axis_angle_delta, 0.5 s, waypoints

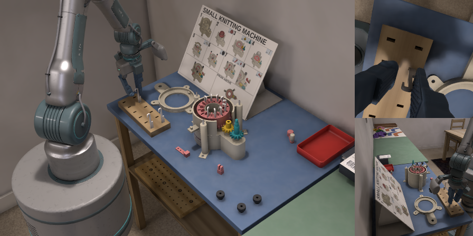R 419 240 79, 1 0 -100, 100 -3 1, 23. Base. Camera -309 -1098 1160, 43 64 -63, 79 -61 -8

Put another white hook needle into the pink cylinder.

position: 0.0 0.0 0.0; rotation: -0.66 0.75 0.08 0.4; gripper: 0.0
base: 0.0 0.0 0.0
